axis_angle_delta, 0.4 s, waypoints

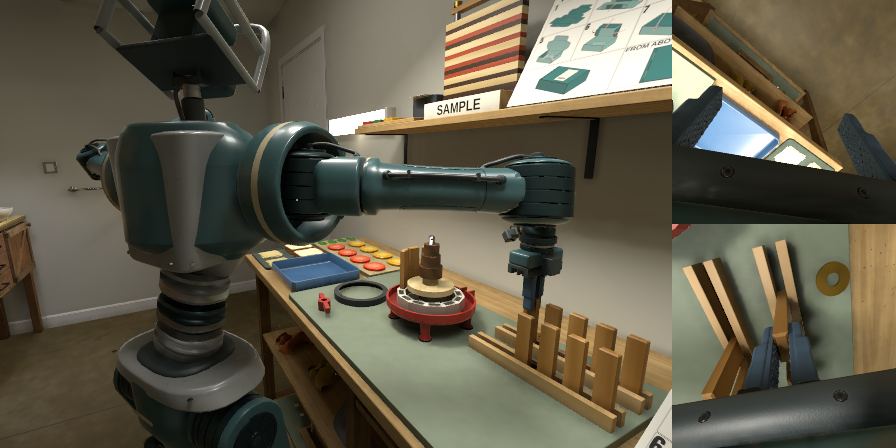R 476 -493 130, 0 0 -100, 87 -49 0, 11. L 302 359 353, 0 0 -100, 0 100 0, 110. Base. Camera -351 -561 461, 80 56 -20, 57 -82 -2

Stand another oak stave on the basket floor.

right position: 0.0 0.1 3.3; gripper: 0.0
left position: 0.0 0.0 0.0
base: 0.0 0.0 0.0
